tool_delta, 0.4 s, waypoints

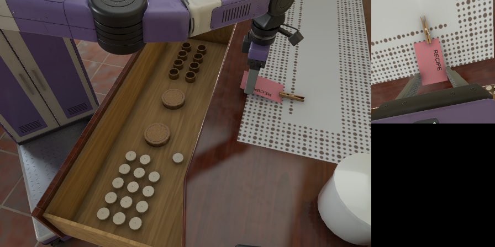R 181 589 610, -2 100 1, -29 0 -96, 76. Camera 817, -2 79 61, 100 2 0

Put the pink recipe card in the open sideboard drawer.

R359499490499511500499
